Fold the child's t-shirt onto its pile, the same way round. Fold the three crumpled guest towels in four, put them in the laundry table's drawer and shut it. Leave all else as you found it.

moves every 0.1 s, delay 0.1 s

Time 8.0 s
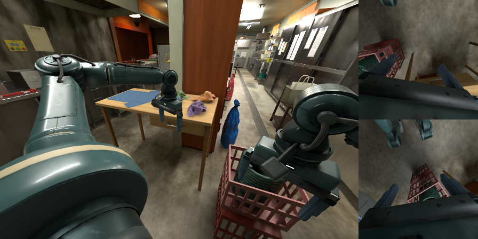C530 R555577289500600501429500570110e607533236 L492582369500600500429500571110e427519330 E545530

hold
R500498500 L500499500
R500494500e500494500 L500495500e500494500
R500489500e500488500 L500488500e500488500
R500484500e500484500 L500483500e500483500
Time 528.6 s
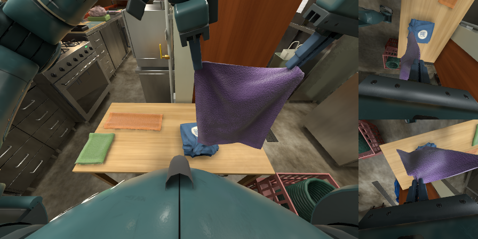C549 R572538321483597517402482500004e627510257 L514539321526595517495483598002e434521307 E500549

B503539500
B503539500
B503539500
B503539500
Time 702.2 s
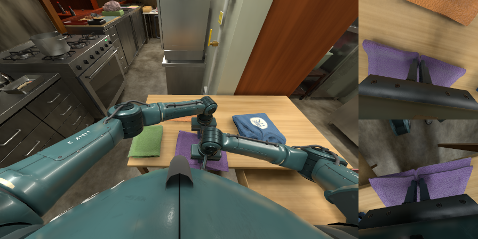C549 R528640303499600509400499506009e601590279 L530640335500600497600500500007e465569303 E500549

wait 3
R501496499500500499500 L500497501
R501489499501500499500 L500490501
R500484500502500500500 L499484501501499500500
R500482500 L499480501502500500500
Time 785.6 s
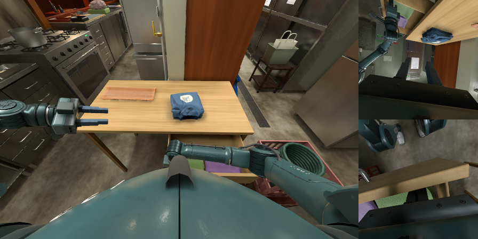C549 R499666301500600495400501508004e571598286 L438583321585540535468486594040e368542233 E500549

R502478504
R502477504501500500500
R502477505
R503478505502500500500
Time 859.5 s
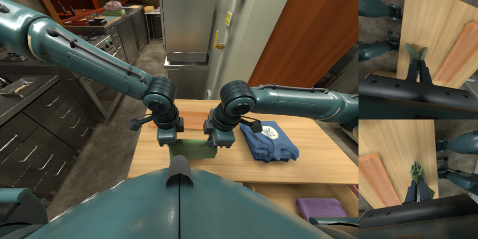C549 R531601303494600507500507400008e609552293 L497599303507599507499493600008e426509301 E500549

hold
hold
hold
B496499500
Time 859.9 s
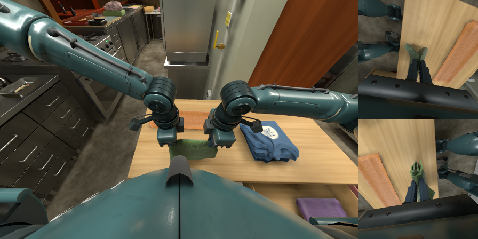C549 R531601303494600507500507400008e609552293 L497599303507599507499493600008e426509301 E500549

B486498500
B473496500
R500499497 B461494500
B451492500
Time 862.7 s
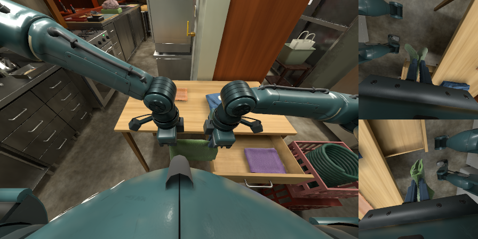C549 R531601303494600507500507400008e611552293 L497599303507599507499493600008e428510300 E500549

B499463500
B498462500
B498462499
B499463499
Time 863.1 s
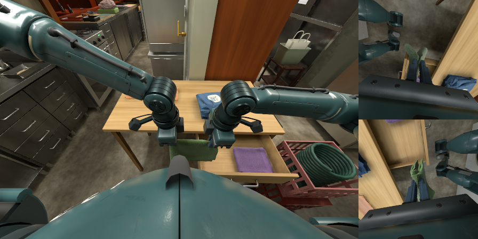C549 R531601303494600507500507400008e611552293 L497599303507599507499493600008e428509300 E500549

B499464500
B498465500
B498466500
B499468500
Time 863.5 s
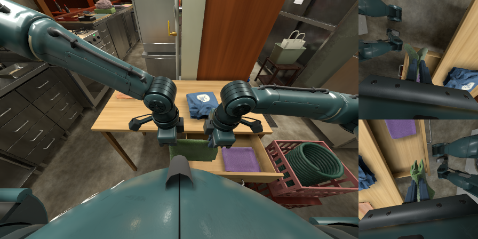C549 R531601303494600507500507400008e610552293 L497599303507600507499493600008e428509300 E500549

B499470500
B499472500
B499475500
B499478500
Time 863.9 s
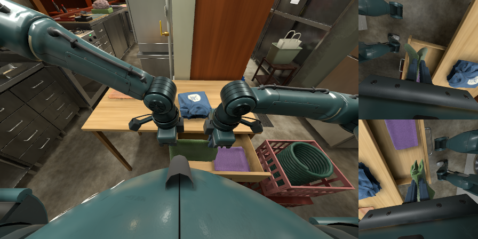C549 R531601303494600507500507400008e610552293 L497599303507600507499493600008e427509301 E500549

B499482499
B499485499
B500488500
B500491501
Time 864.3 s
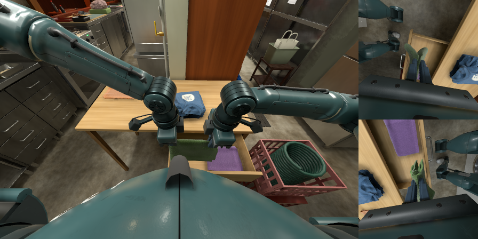C549 R531601303494600507500507400008e609552293 L497599303507600507499493600008e427509301 E500549

hold
hold
hold
hold
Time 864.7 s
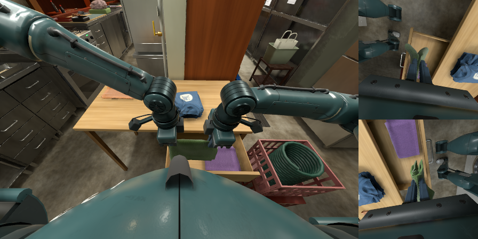C549 R531601303494600507500507400008e609552293 L497599303507599507499493600008e426510301 E500549

hold
hold
hold
hold
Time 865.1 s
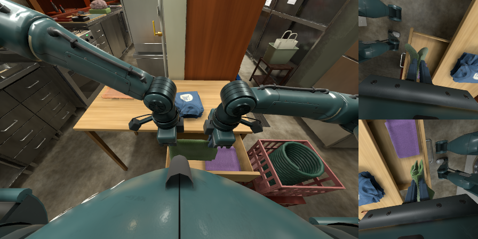C549 R531601303494600507500507400008e609552293 L497599303507599507499493600008e426509301 E500549

hold
hold
hold
hold
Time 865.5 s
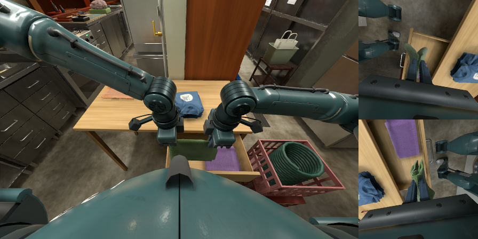C549 R531601303494600507500507400008e609552293 L497599303507599507499493600008e426509301 E500549

hold
hold
hold
hold
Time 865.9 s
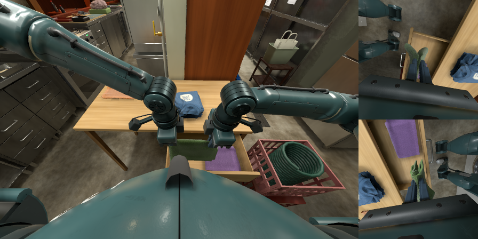C549 R531601303494600507500507400008e609552293 L497599303507599507499493600008e426509301 E500549

hold
hold
hold
hold
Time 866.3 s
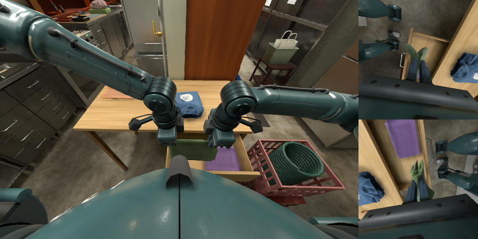C549 R531601303494600507500507400008e609552293 L497599303507599507499493600008e426509301 E500549

hold
hold
hold
hold
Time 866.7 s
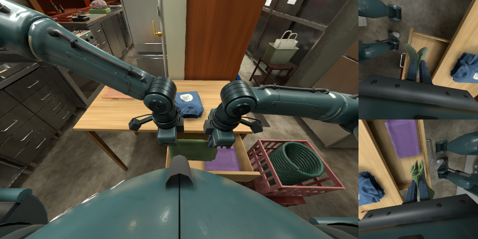C549 R531601303494600507500507400008e609552293 L497599303507599507499493600008e426509301 E500549

hold
hold
hold
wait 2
R500502495498499500500 L500502496498500500500
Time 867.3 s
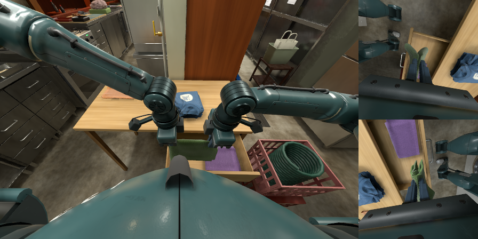C549 R531601303494600507500507400008e609552293 L497599303507599507499493600008e426509301 E500549

R501503491497499500500 L500504491497500500500
R501505488496499500500 L500506488496499500500
R501506486495499500500 L501507487495499500500
R501508485494499500500 L501508486495500500500
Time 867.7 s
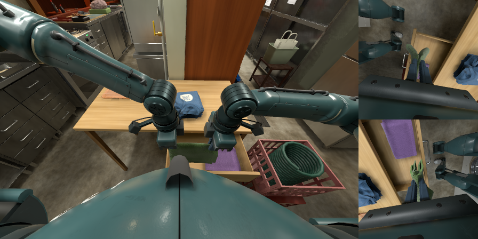C549 R531602299493600502501502400008e609554292 L497601299507600502499498600008e427512302 E500549

R501509484494500500500 L501509484495500500500
R501509484494500500500 L500510484494500500500
R501510484493499500500 L500511484493500500500
R500512484493499500500 L500513485493500501500
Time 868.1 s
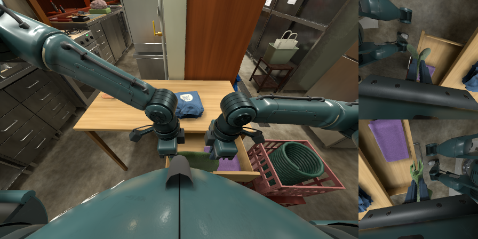C549 R531606292493600494501494400008e610557291 L497605292507600494500506600008e427516304 E500549

R500512485493499500500 L500513485493500501500e505510505
R501513486493499500500 L500513486493500500500e503510504
R501513487494499500497 L500514487494500500500
R500514488494500500500 L499514488494500500500
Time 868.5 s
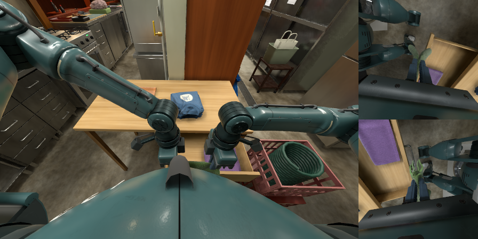C549 R531612286494598484502484401008e610561290 L497611286507598484500516599008e429521306 E500549

R500514489494500500497 L500514489494501500500
R500513491495500500500 L500514491495501500500
R500512492495499500500 L500513492496500500500
R500512493496499500500 L500511493496500500500
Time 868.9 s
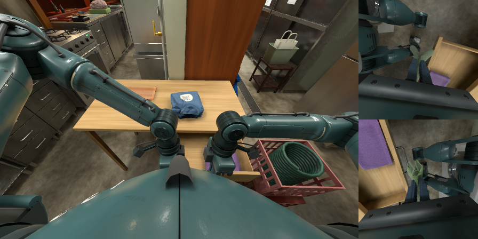C549 R531618281493597476502476403008e610565288 L497617282507597476501524597008e430527307 E500549

R500510494497500500500 L499509494496500500500
R500505497498500500497 L499505496
L500502499
hold
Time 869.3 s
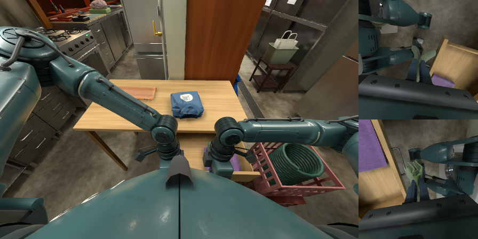C549 R531622279494596473503473404008e610566288 L497620279507596473501527596008e430530308 E500549

hold
R501500499499500500500
hold
R500500500
